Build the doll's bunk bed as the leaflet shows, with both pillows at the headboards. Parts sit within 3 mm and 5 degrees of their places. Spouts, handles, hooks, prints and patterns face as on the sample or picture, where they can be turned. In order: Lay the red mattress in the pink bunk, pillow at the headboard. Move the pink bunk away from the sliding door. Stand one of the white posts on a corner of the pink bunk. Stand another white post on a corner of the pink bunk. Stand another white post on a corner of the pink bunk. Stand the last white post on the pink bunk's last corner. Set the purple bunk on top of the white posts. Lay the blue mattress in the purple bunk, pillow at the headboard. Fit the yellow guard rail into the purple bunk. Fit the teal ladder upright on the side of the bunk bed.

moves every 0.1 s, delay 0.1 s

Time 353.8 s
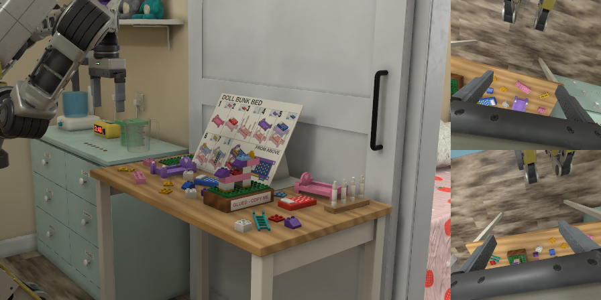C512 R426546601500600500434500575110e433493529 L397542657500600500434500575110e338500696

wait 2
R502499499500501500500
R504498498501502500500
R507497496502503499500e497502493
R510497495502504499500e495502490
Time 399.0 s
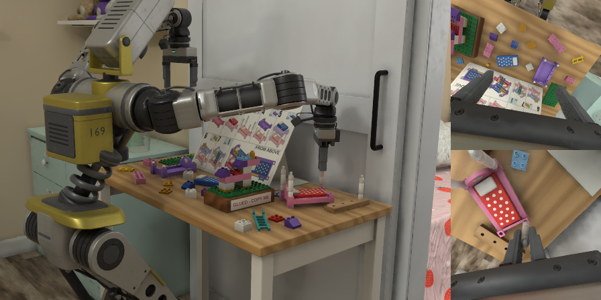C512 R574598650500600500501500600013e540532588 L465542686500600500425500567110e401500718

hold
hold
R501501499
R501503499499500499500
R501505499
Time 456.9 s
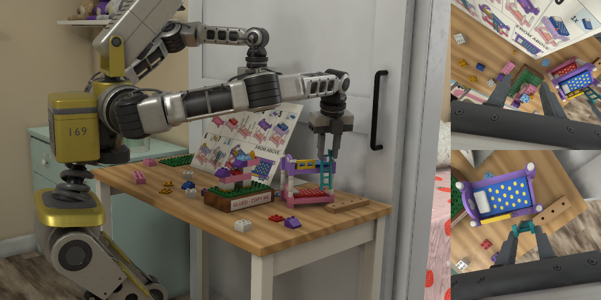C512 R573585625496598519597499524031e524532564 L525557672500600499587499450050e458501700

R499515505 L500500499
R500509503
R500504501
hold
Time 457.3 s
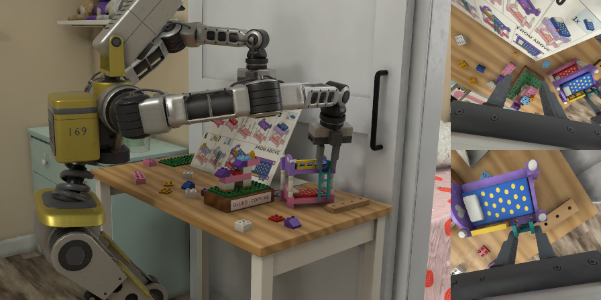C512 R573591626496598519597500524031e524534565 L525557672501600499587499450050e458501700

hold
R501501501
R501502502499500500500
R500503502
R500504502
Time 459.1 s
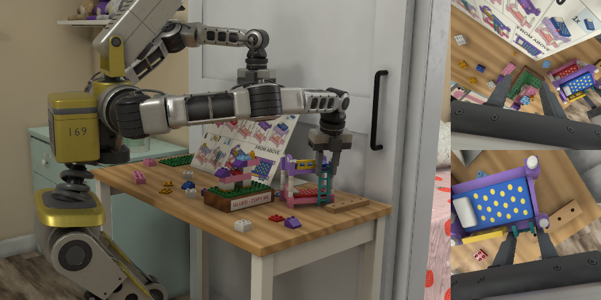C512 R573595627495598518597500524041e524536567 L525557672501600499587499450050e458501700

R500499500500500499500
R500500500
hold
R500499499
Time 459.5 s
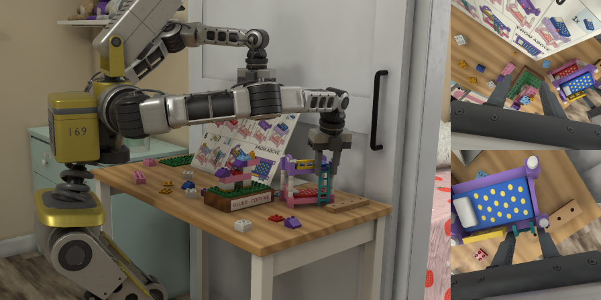C512 R573595627496598518597500524039e524535567 L525557672501600499587499450050e458501700

R500494499
R500487498
R500478496
R497471495
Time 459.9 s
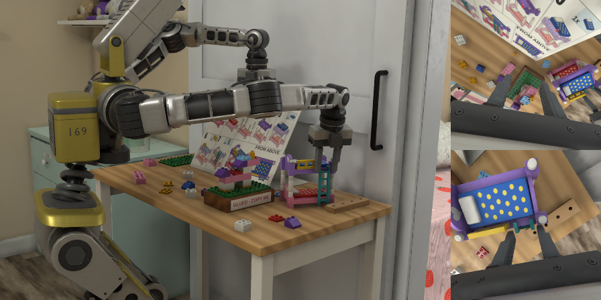C512 R573591627496598518597500524039e524534566 L525557672501600499587499450050e458501700

R487467492
R476467491
R468471490e491479472
R465477491
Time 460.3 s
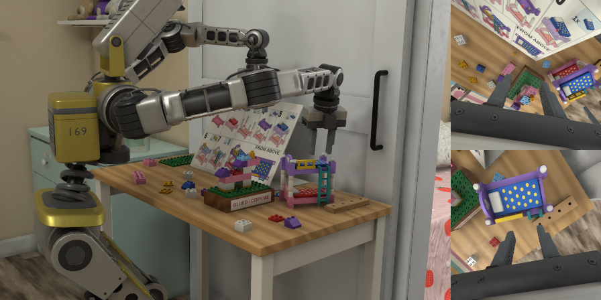C512 R566577623496598518597499524039e522527560 L525557672501600499587499450050e458501700

R471484492
R481490495
R491495498
hold
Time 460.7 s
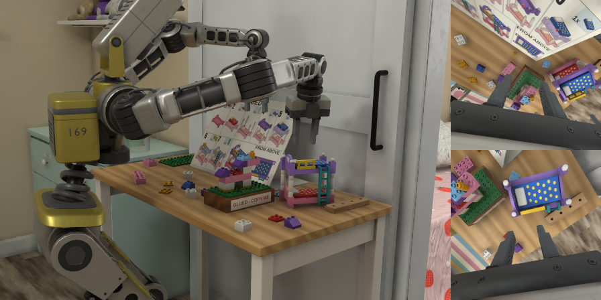C512 R555571620496598518597499524039e519522550 L525557672501600499587499450050e458501700

hold
hold
hold
hold
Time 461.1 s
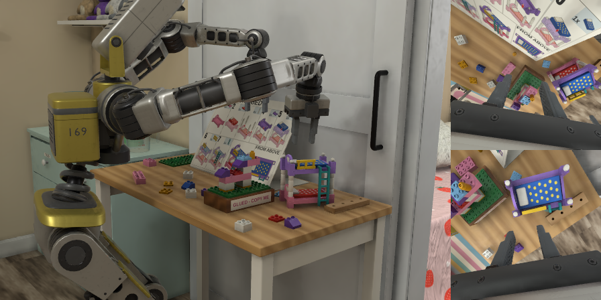C512 R555571620496598518597500524039e519522550 L525557672501600499587499450050e458501700

hold
hold
hold
hold
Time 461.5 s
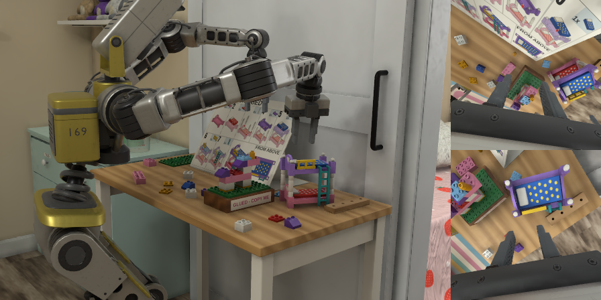C512 R555571620496598518597500524039e519522550 L525557672501600499587499450050e458501700

done
